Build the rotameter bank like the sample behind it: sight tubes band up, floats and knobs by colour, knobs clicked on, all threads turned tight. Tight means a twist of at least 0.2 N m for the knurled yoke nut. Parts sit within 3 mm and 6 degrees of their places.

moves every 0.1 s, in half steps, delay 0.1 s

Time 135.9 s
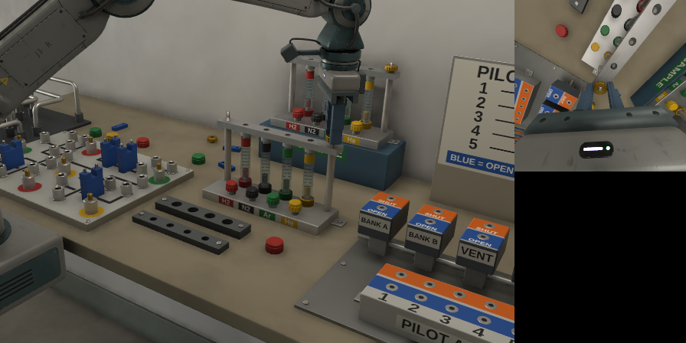C524 R538591488499600499491501600025e454522466

R498502500500600500500
R500502500500612500500
R500502500500620500500
R500502500500622500500
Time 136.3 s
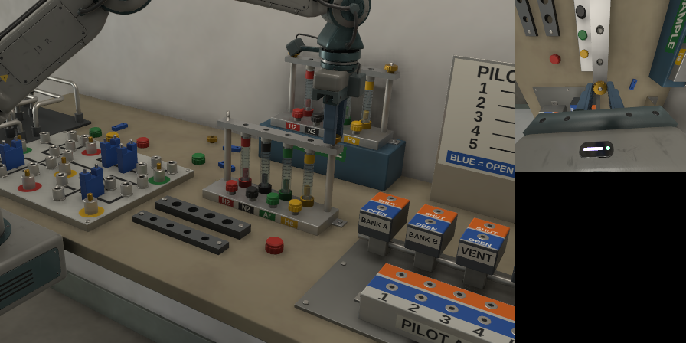C524 R538591488500600499556501583025e454522469

R500502500502620500500
R500502500502620500500
R500502500500620500500e495504529
R500502500500620500500
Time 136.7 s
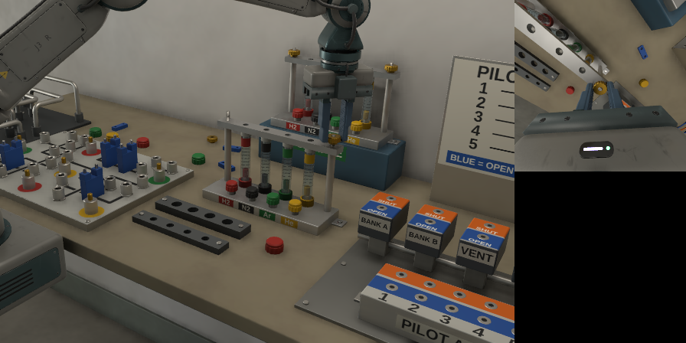C524 R538591488500600500599500514025e453522472

R500502500500620500500
R500502500500620500500
R500502500500620500500
R500502498500620500500
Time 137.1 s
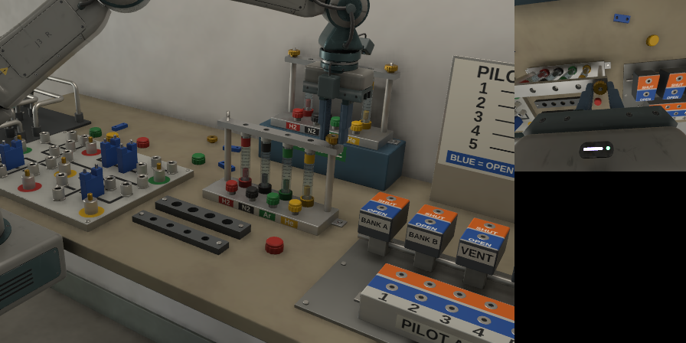C524 R539591488500600499577500437025e452523478

R500502498500620500500
R500502498500620500500
R500502498500620500500
R500502498500620500500e499514526
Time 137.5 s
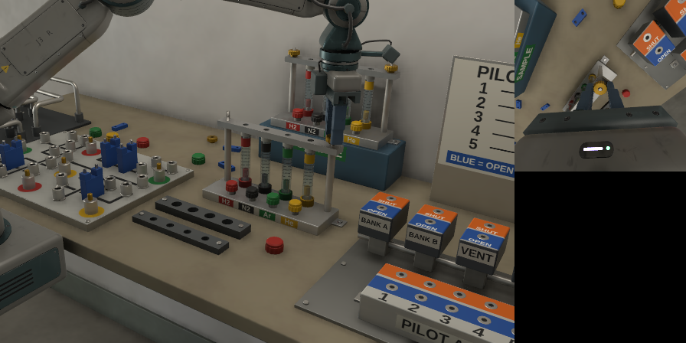C524 R539591488500600499505499400025e451524482

R500502498500620500500
R500502498500620500500
R500502498500620500500
R500502498500620500500
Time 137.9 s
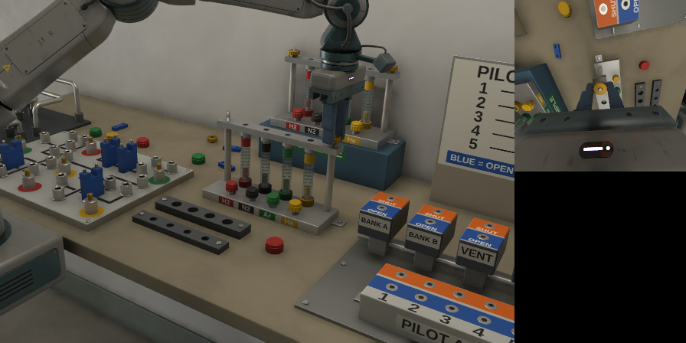C524 R539591488499600499430499429025e451527486

R500502498500620500500
R500502498500620500500
R498502498500620500500e499514524
R498502498500620500500
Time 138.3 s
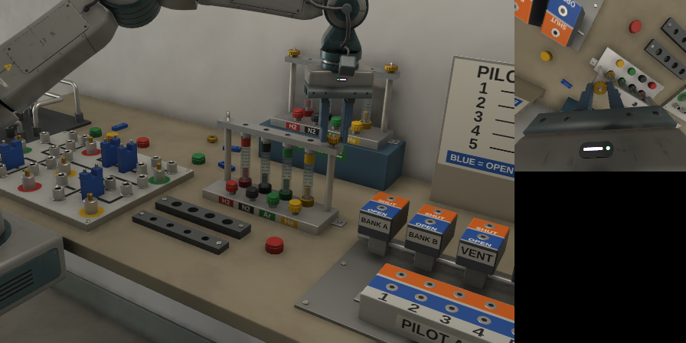C524 R538591488499600499400499493025e451529490

R498502498500620500500
R498502498500620500500
R498502498500620500500
R498502498500618500500
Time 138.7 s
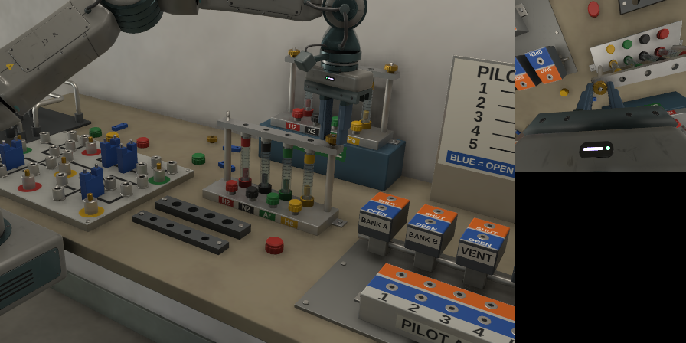C524 R538591488499600500435499576025e451532494

R498502498500608500500e503520522
R498502498500592500500
R498502498498556500500
R500502498500524502500
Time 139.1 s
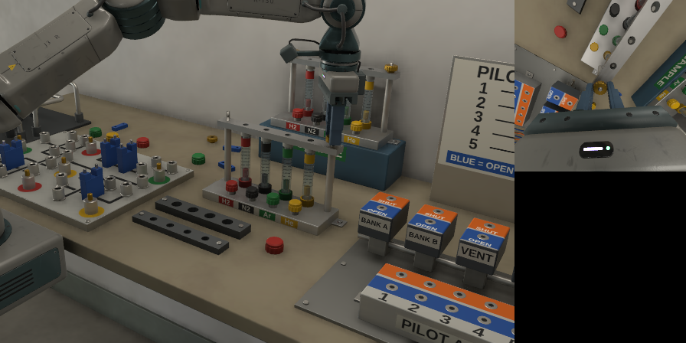C524 R538591488500600500499500600025e451535498

hold
hold
R500502498500500500510
hold
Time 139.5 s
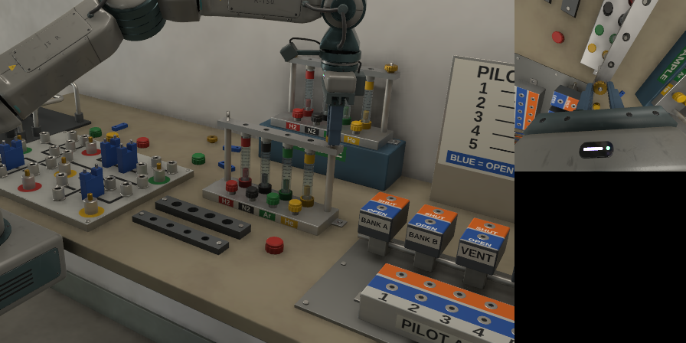C524 R538591488499600500504500600025e452536498

hold
R498500500
R498500500500492500500
R500498500500464500500
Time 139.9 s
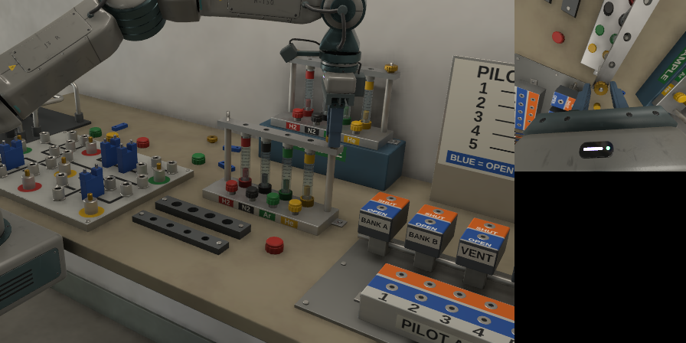C524 R538591488499600500504500600035e451535498

R500498500500432500500
R502498500500404500500
R500500500500388500500
R500500500500382500500
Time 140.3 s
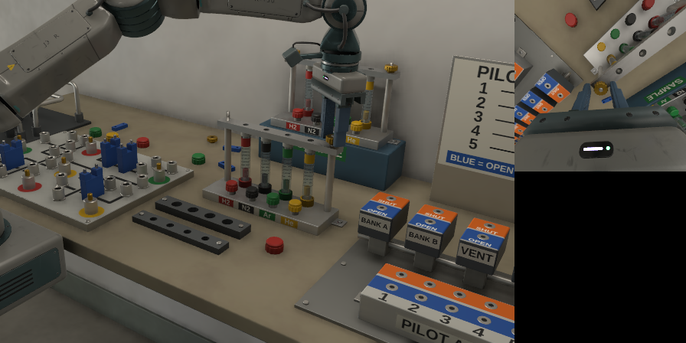C524 R538591488499600500455500589035e451534496

R500500498500382500500
R502498498500382498500
R500498500500380500500
R500498500500380500500e500490486
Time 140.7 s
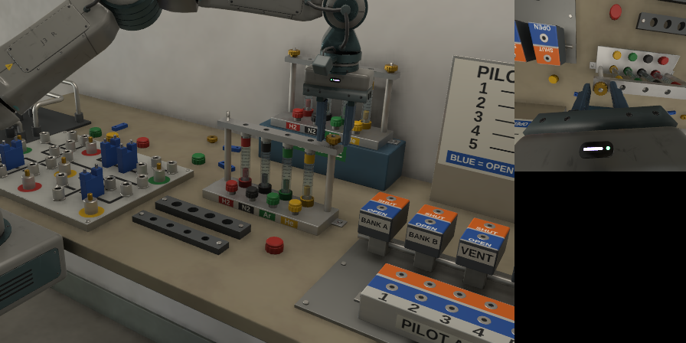C524 R538591488499600500404499528035e451530492

R500500500500380500500
R500502500500382500500
R500500500500382500500
R502498500500380500500
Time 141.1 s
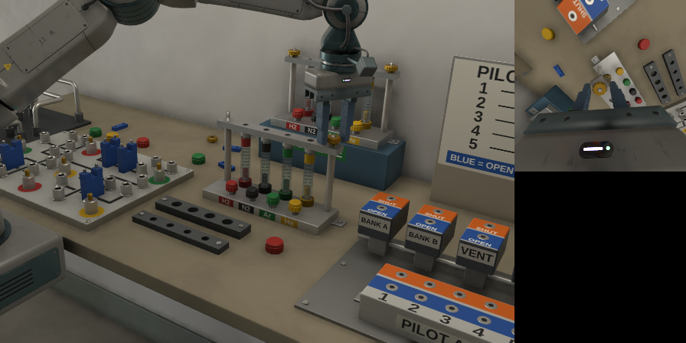C524 R538591488499600499415499448035e451528489

R500500502500380500500
R500500502500380500500
R500500500500382500500
R500500500500382500500
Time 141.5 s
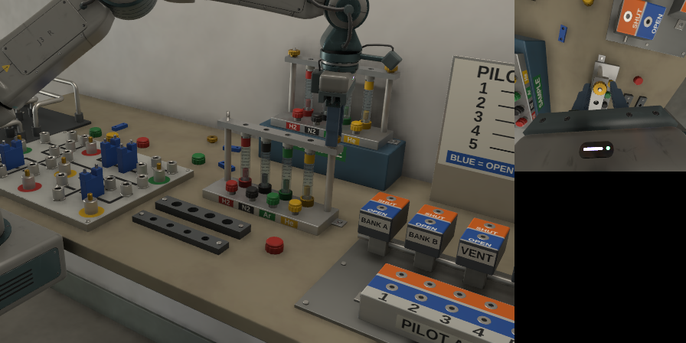C524 R539591488499600499481499402035e451526484

R500500502500382500500
R498498502500380500500
R500498500500380500500e500494484
R500500500500380500500
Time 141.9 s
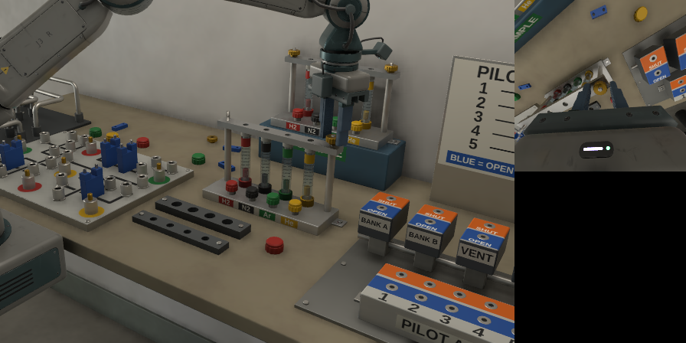C524 R539591488500600499551500414035e452524480

R500500502500380500500
R498500500500382500500
R498498500500382500500
R498500500500382500500
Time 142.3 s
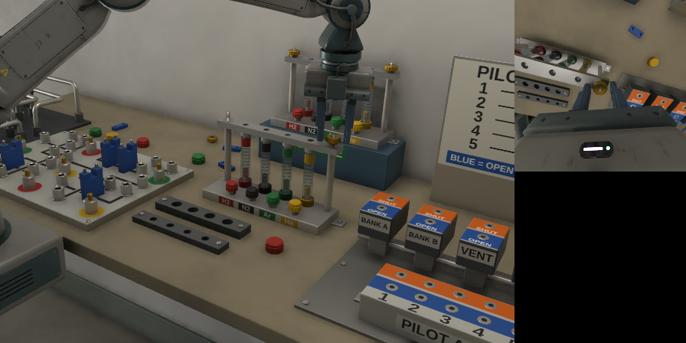C524 R538591488499600499599501489035e452523476

R500500500500380500500
R500500498500380500500
R500500498500380500500
R498500500500382500500
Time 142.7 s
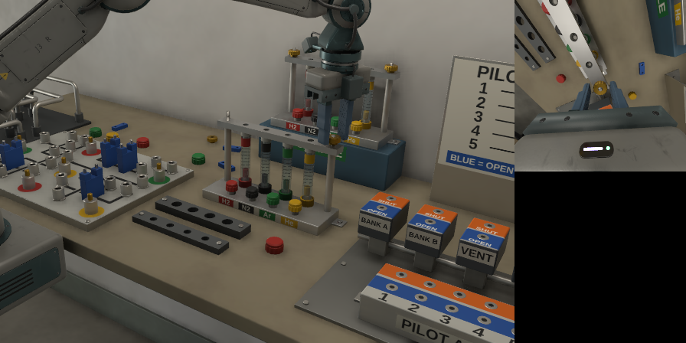C524 R538591488499600499575501566035e453522471

R498500500500384500500
R500500500500392500500
R500500498500408500500
R500500500500444500500
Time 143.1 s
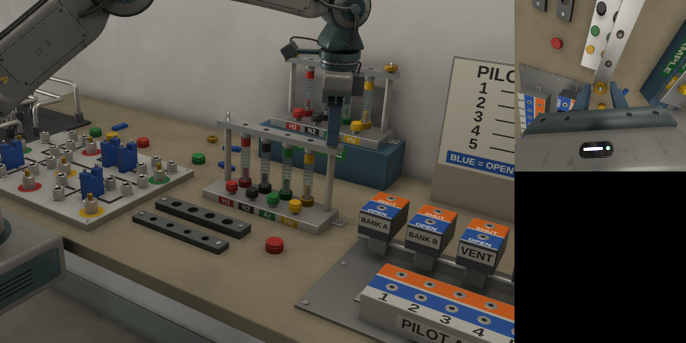C524 R538591488499600499507501600035e454522467

R500500500500478500464
hold
R500500500502500500500
hold
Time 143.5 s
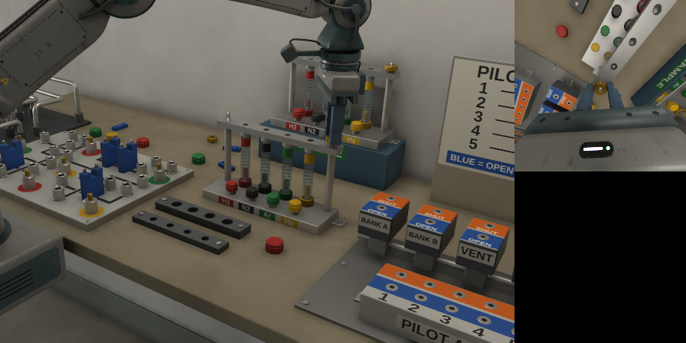C524 R538591488499600499490501599025e455522465

hold
hold
R500500500500534500500
R500502500500572500500e494500521
R500502500500600500500
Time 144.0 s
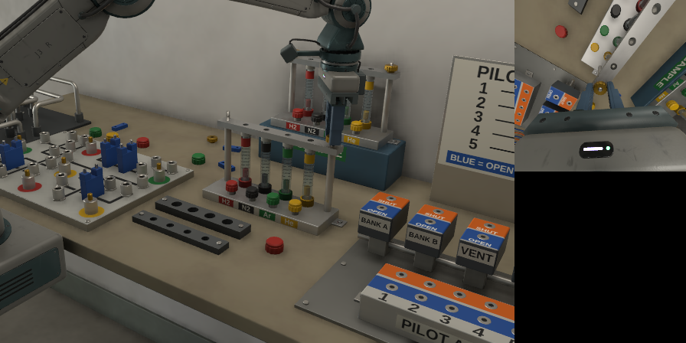C524 R538591488499600500497500600025e454522465

R500502500500612500500
R500502500500618500500
R500502500500618500500
R500502500500618500500
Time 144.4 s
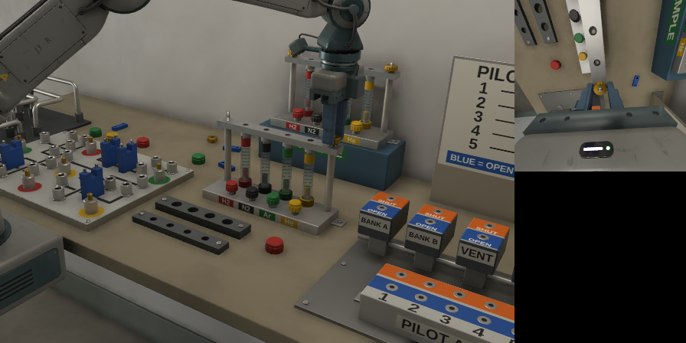C524 R538591488499600500565501576025e453522470

R500502500500620500500
R500502500500620500500
R500502498500620500500
R500502498500620500500
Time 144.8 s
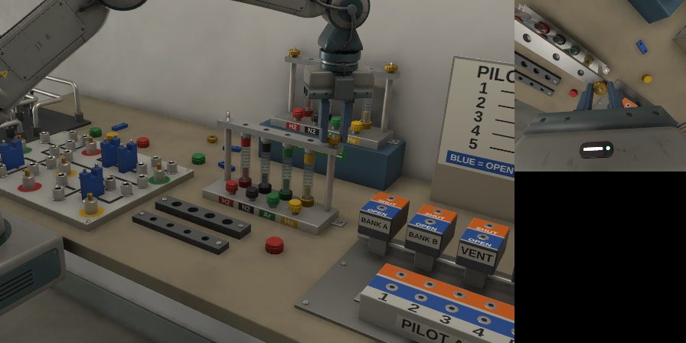C524 R538591488500600500600500503025e452522474

R500502498500620500500
R500502498500620500500
R500502498500620500500
R500502498500618500500e497510529
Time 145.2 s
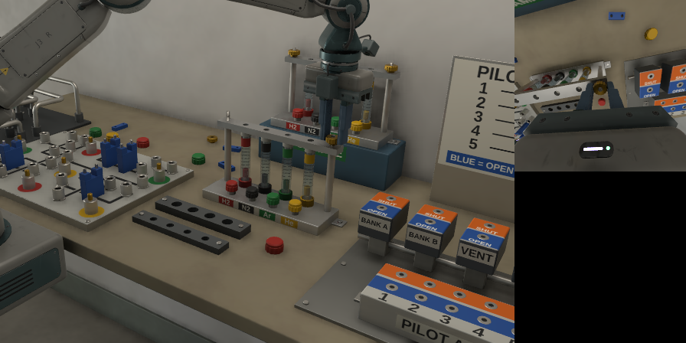C524 R539591488500600500570500428025e452523478

R500502498500618500500
R500502498500620500500
R500502498500620500500
R500502498500620500500
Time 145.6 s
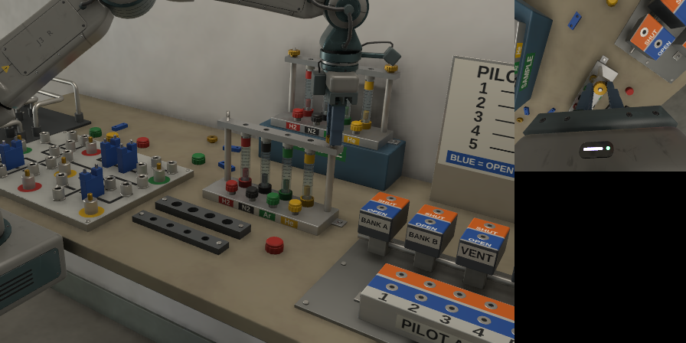C524 R539591488500600499494499400025e451525484

R498502498500620500500
R498502498500620500500
R498502498500618500500
R498502498500618500500
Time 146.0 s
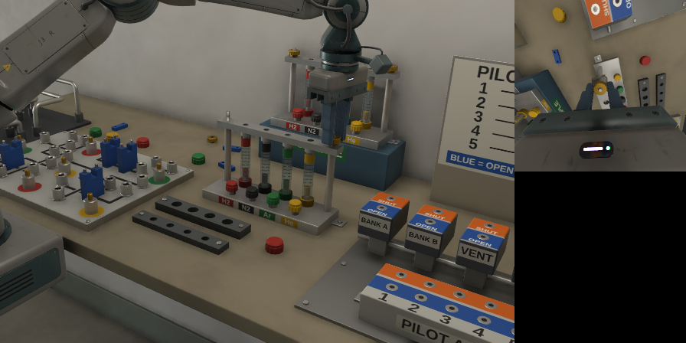C524 R539591488499600499422499437025e451527487

R498502498500620500500e501516524
R498502498500620500500
R498502498500620500500
R500502498500620500500
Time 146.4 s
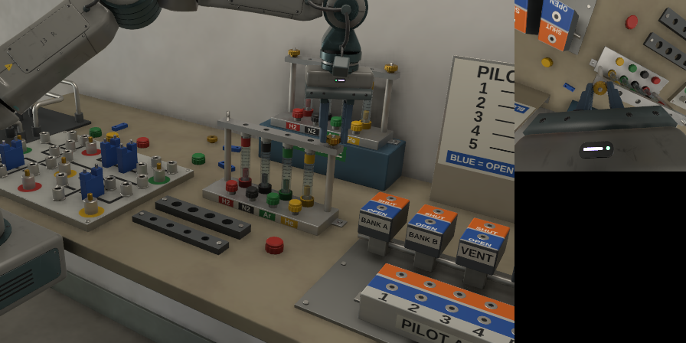C524 R538591488499600499401499514025e451530492

R500502500500620500500
R500502500500620500500
R500502500500616500500e501518522
R500502500500608500500
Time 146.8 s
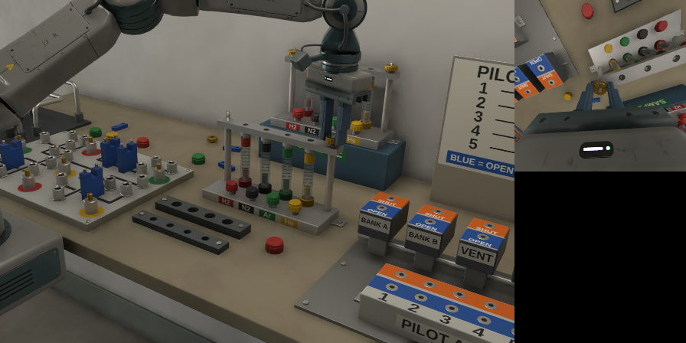C524 R538591488499600500444500583025e451533495

R500502500500592500500
R500502498500556500500
R500502498500522500500
R500502498500504500500
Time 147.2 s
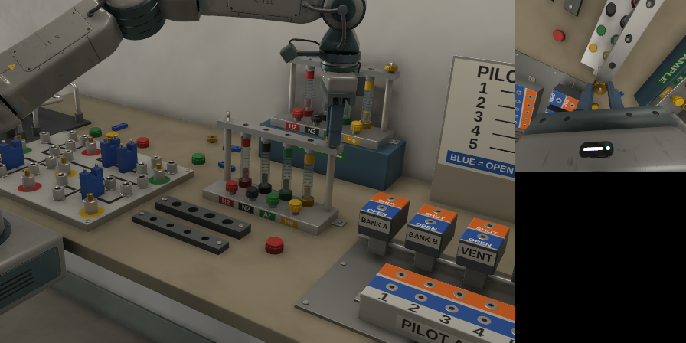C524 R538591488499600500502500600025e451535498

hold
hold
R500502498500500500510
hold
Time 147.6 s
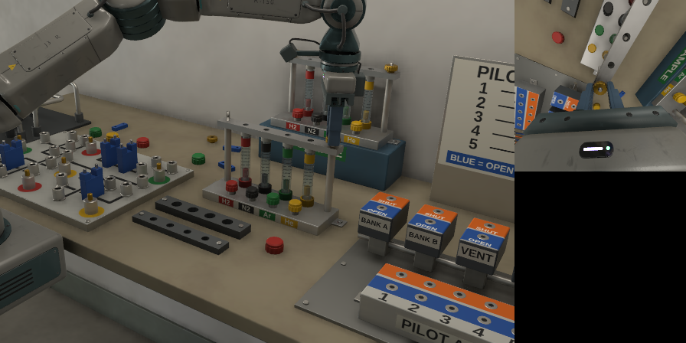C524 R538591488499600500504500600025e451535498

hold
hold
R500498500500480500500
R500498500500448500500
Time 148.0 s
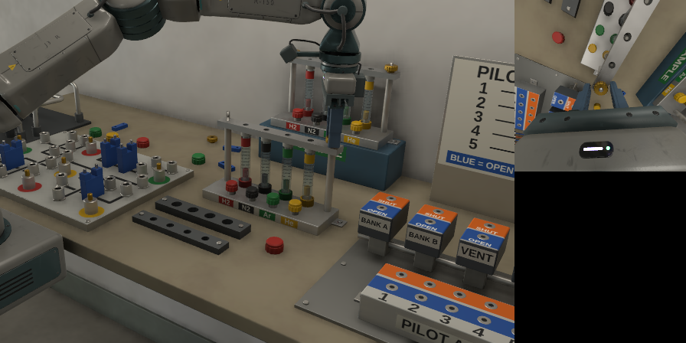C524 R538592488499600500503500600035e451535498

R500498500500416500500
R500500500500394500500
R500500500500384500500
R500500500500382500500e498488486
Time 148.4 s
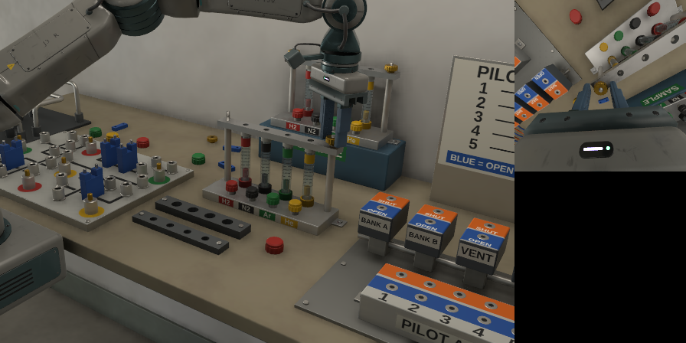C524 R538592488499600500446500584035e451533495

R500498500500382500500
R500498500500380500500
R500500500500380500500
R502500500500380500500
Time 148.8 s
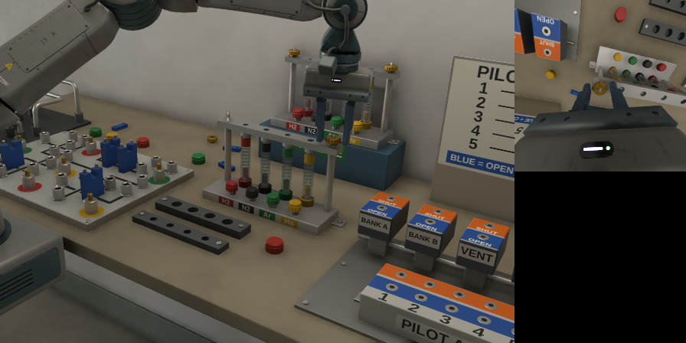C524 R538591488499600499404499528035e451530492

R502500500500380500500
R500500500500380500500
R500500500500382500500e500490484
R500500502500382500500
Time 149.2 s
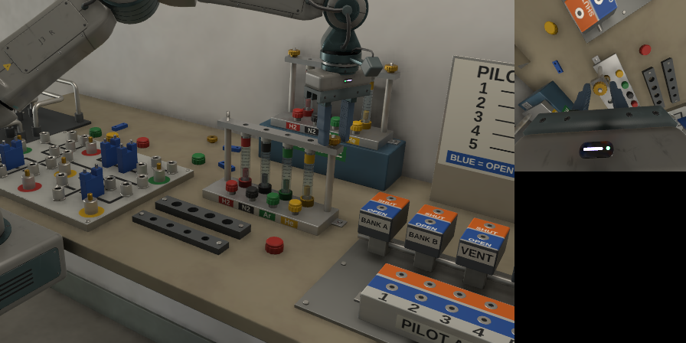C524 R539592488499600499415499447035e451527488

R500500502500380500500
R500498500500380500500
R500498498500380500500
R500500500500380500500
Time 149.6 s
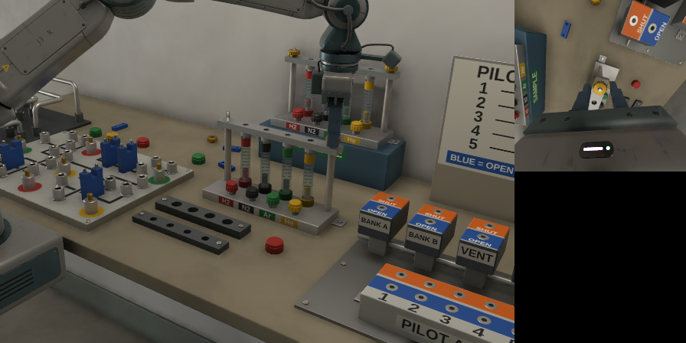C524 R539592488500600499491499400035e451525484

R500500502500382500500
R498500500500382500500
R498500500500380500500e502496486
R500500500500380500500
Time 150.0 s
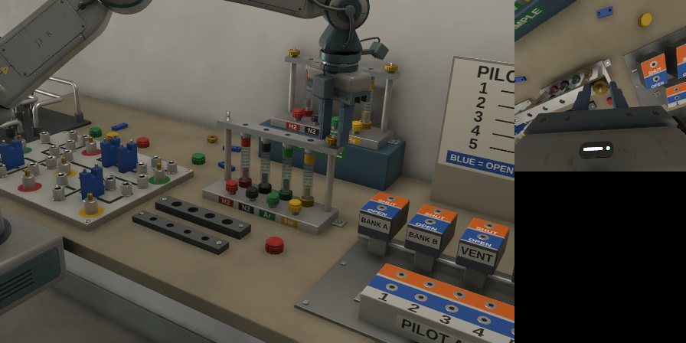C524 R539592488500600500568500426035e452523479

R500500502500380500500
R500500500500382500500
R498498498500382498500
R498498500500380498500
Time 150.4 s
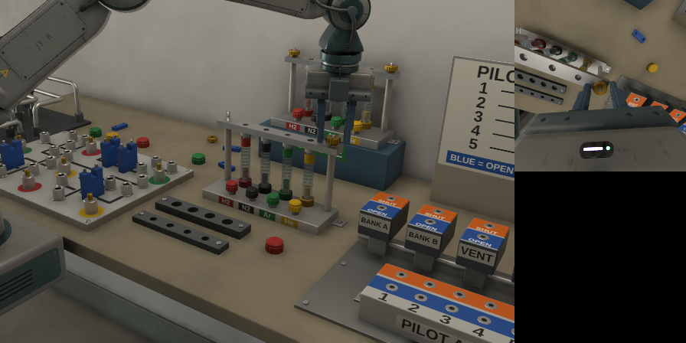C524 R539592488499600500600501500035e453523475

R498500500500380500500
R500502500500380500500
R500502500500382500500
R500498500500380500500
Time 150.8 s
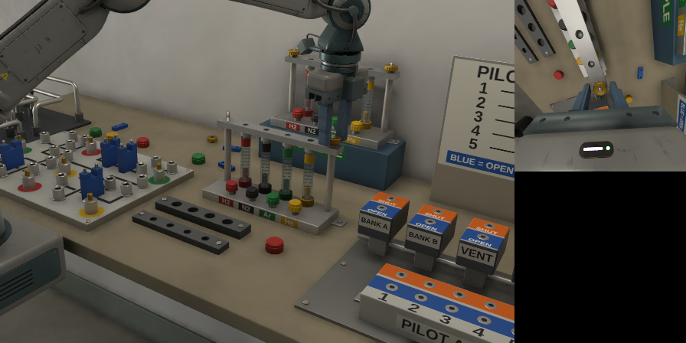C524 R538592488499600500567501574035e453522471

R500500500500386500500
R500500498500398500500
R498500498500426498500
R498498500500462500500
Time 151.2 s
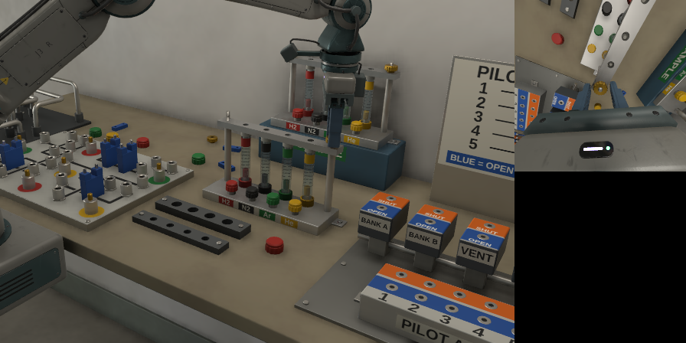C524 R538592488499600500506501600035e454522466

R500500502500488500464
R502500500500500500500
hold
hold
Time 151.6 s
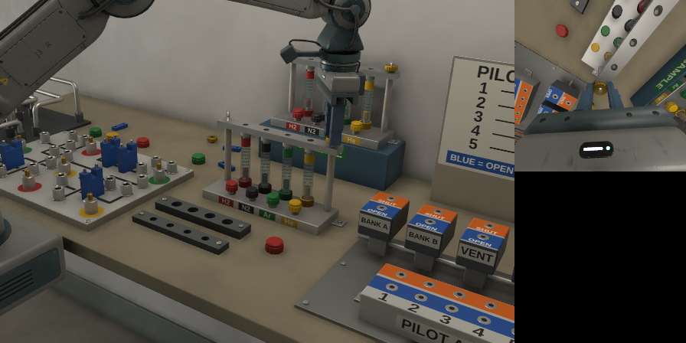C524 R538592488499600499489500599025e455522465

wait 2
R500502500500534500500
R500502500500570500500
R500502500500600500500
R500502500500612500500
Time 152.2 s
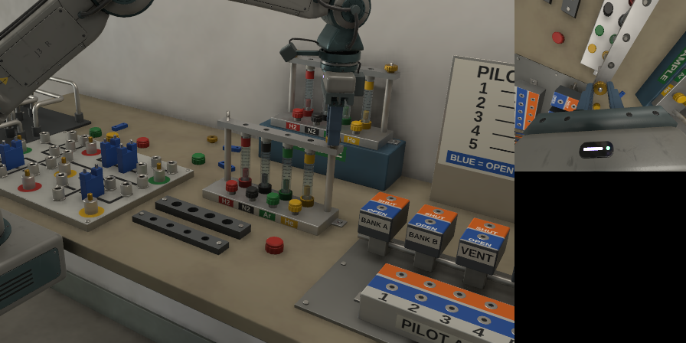C524 R538592488499600500512501599025e454522466

R502502500500618500500
R502502500500620500500e495502529
R502502500500620500500
R502502500500620500500
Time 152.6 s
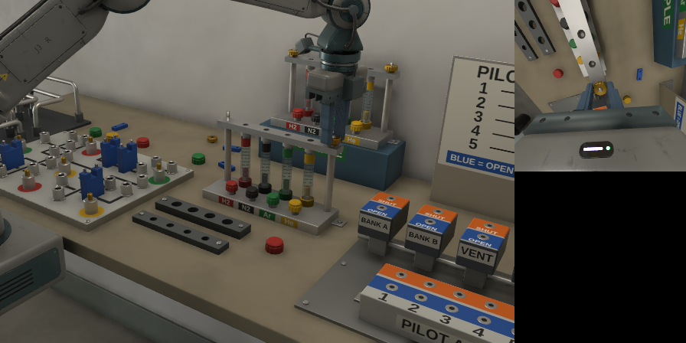C524 R538592488499600500579501561025e453522471

R500502498500620500500
R500502498500620500500
R500502498500620500500
R500502498500620500500
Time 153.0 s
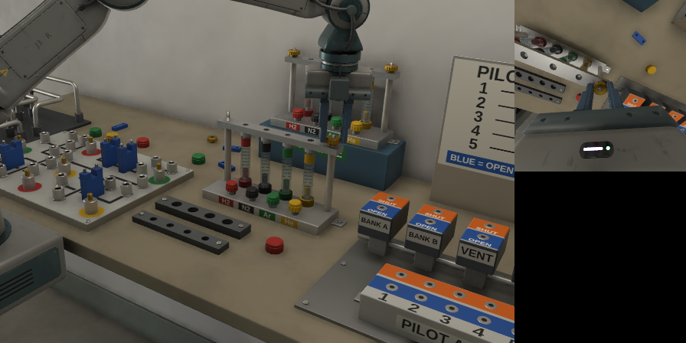C524 R539592488500600500599500483025e452522476

R500502498500620500500
R500502498500620500500
R500502498500620502500
R498502498500620502500e499512526
